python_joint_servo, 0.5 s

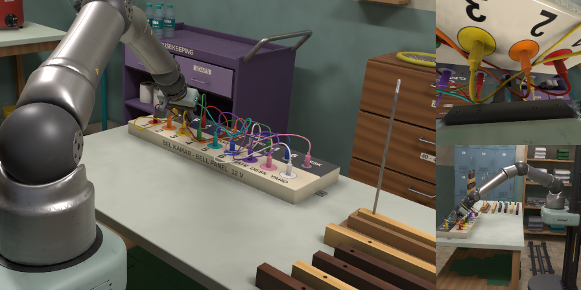R joints -39 64 -14 64 5 13 13, 747 402 64, 63 22 -75, -34 94 -1, 11. Torso joints 509. Camera -323 -643 573, 70 60 -37, 67 -74 6
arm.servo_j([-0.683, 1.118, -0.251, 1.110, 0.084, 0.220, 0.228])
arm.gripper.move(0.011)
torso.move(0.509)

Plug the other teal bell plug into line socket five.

arm.servo_j([-0.687, 1.122, -0.257, 1.113, 0.085, 0.206, 0.232])
arm.gripper.move(0.025)
